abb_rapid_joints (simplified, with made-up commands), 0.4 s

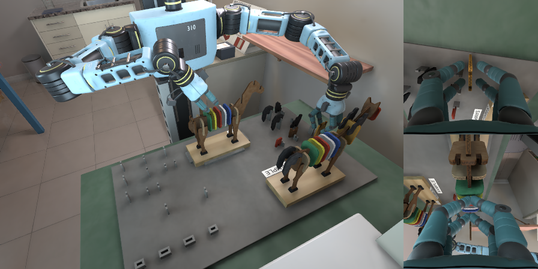R joints 88 46 -79 116 104 -70 -111, 409 -25 1025, 0 53 -85, -100 0 0, 0, tips 18 -4 129, 19 5 129, -19 3 129, -19 -6 129. L joints 84 56 -95 74 -91 79 26, 541 379 868, 0 0 -100, 99 13 0, 20, tips 19 18 131, 19 -18 131, -19 -18 131, -19 18 131. Torso joints 677. Base. Camera 922 -252 1419, -69 25 -68, 40 91 -7
T_ROB_R: MoveAbsJ [87.6,46.2,-78.5,116.4,103.9,-69.6,-111.0], v10, fine, tool0;
T_ROB_R: g_MoveTo 0.0;
T_ROB_R: Set_thumb [18.1,-3.7,129.0];
T_ROB_R: Set_index [18.6,5.1,129.0];
T_ROB_R: Set_middle [-18.6,3.0,129.4];
T_ROB_R: Set_ring [-18.6,-5.9,129.5];
T_ROB_L: MoveAbsJ [84.2,55.8,-95.0,74.2,-90.6,79.3,26.1], v10, fine, tool0;
T_ROB_L: g_MoveTo 19.5;
T_ROB_L: Set_thumb [18.6,17.8,131.0];
T_ROB_L: Set_index [18.6,-18.0,131.1];
T_ROB_L: Set_middle [-18.6,-18.0,131.1];
T_ROB_L: Set_ring [-18.6,17.7,131.2];
Set_torso [676.7];
Set_base [0.0,0.0,0.0];

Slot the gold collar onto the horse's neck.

T_ROB_R: MoveAbsJ [87.2,46.2,-78.8,116.3,103.6,-69.2,-111.2], v10, fine, tool0;
T_ROB_R: Set_thumb [18.2,25.1,108.8];
T_ROB_R: Set_index [18.6,-35.9,92.9];
T_ROB_R: Set_middle [-18.6,-37.1,92.4];
T_ROB_R: Set_ring [-18.6,34.9,93.5];
T_ROB_L: MoveAbsJ [84.2,55.7,-95.0,74.1,-90.6,79.3,26.1], v10, fine, tool0;
T_ROB_L: g_MoveTo 5.8;
T_ROB_L: Set_thumb [18.6,9.5,131.1];
T_ROB_L: Set_index [18.6,-10.3,131.2];
T_ROB_L: Set_middle [-18.6,-10.3,131.2];
T_ROB_L: Set_ring [-18.6,10.0,131.2];
